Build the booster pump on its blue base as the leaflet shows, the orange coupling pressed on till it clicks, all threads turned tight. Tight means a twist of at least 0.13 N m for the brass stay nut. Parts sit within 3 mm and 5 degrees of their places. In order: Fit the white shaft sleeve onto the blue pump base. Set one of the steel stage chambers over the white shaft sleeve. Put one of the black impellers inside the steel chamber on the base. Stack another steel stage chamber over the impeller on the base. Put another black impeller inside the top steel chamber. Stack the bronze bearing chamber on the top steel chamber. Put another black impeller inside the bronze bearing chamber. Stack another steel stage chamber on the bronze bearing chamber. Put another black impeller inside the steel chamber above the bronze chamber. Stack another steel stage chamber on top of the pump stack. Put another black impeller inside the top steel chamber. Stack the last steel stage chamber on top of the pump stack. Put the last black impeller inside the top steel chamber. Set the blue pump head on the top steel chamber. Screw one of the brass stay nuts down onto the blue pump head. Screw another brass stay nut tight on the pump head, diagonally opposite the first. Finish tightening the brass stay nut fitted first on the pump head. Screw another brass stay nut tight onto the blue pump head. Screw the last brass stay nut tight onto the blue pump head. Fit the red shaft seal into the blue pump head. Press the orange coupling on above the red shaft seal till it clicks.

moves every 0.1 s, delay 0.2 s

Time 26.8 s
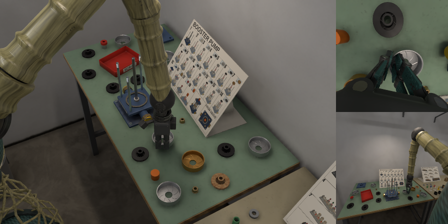C545 R495769474500600500502500600011e469594472

R499484501
R499467503501499500500
R497452508502497500500
R496443514504494500500
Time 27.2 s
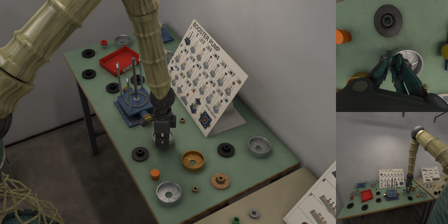C545 R495763475500600500501500600011e464589472

R495440519505493500500
R495439522505492500500e455458489
R495439523505491501500e455462489
R495439524506491501500e458465484
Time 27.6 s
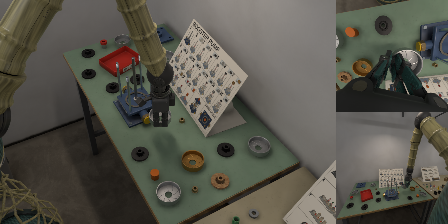C545 R493738482500600506491494599011e447570468

R495440524506492501500e461468480
R494442525506492501500e464472480
R493450534506491501500e471480484
R491461544506490502500e481488491
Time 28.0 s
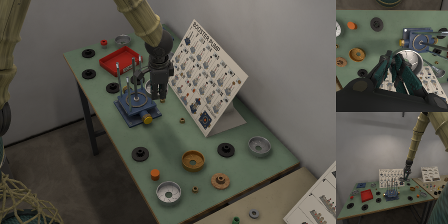C545 R490713492497599514479486597011e429556461

R489478548505491502500e492497500
R490490547505493502500e500502504
R492494540505494502500e503504504
R494491531504496501500e502502502
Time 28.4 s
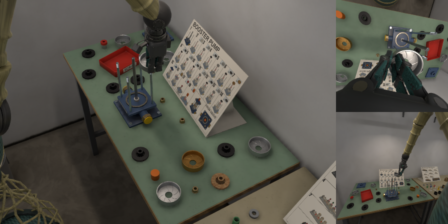C545 R486702513492598520466478592011e423554461

R494489522503497501500e500499499
R496490515503498500500e500499498
R498495508502499500500
R500498502
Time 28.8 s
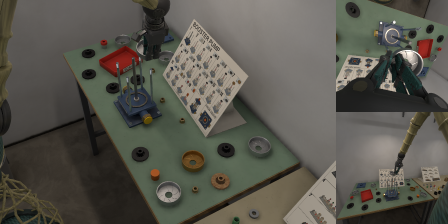C545 R484698522490597523463475589011e422554462

hold
hold
hold
hold
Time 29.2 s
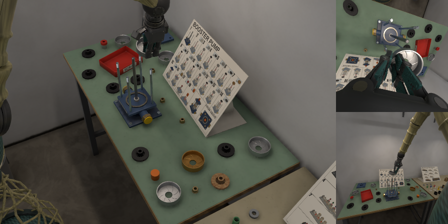C545 R484698522490597524463474589011e422554462

hold
R487498495
R474497490
R469497488
R471500489
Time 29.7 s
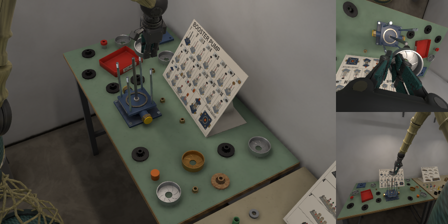C545 R479698520491597524463474589011e419552460

R482512493
R493524497
R499529500
R500531500
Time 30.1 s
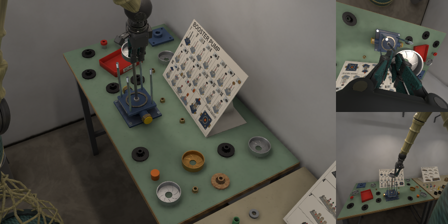C545 R471703517491597524463474589011e419551459

R499533499
R499537499e532519509
R500540500
R500541500
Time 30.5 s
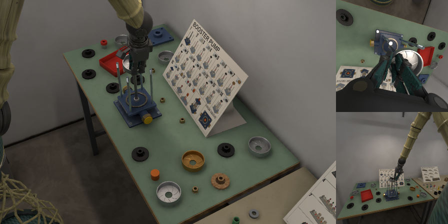C545 R471720517490597524463474589011e432558463

R499541499
R499541499
R499541500
R500539500
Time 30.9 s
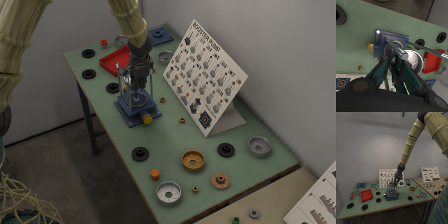C545 R471739517490597524463474589011e448570466

R500532499
R499523499
R499516500
R499511500
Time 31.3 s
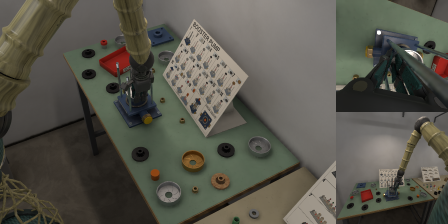C545 R471751517490597524463474589011e461582468

R500506500
hold
hold
hold
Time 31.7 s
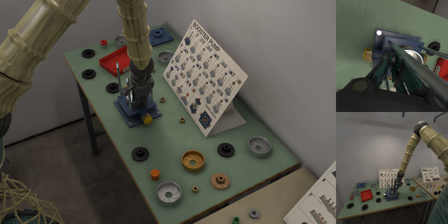C545 R471755517490597524463474589011e464585468

R499498500
hold
R498497499
hold
R499498500
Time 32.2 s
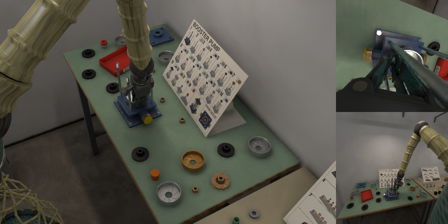C545 R471754517490597524463474589011e464584468

hold
hold
R500500500500500500519
hold
hold
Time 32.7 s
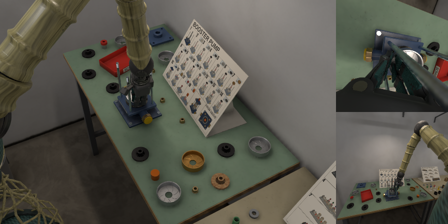C545 R471754517490597524463474589013e464584468

hold
hold
hold
hold
